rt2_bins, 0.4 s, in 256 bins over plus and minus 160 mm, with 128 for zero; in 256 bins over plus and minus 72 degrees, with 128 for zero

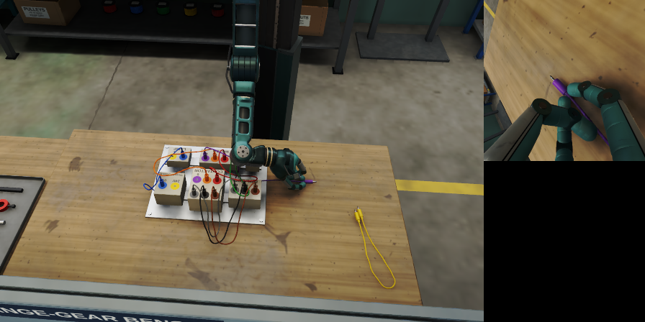R 307 308 858, -27 59 -76, 33 -69 -65, 21, tips 0 29 105, 12 7 152, -11 7 152. Base. Camera 1070 438 1866, -58 -27 -77, -42 91 0

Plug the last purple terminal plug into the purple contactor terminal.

0 128 128 128 128 128 128 254 128 129 128 111 118 119 143 119 120 128 128 128
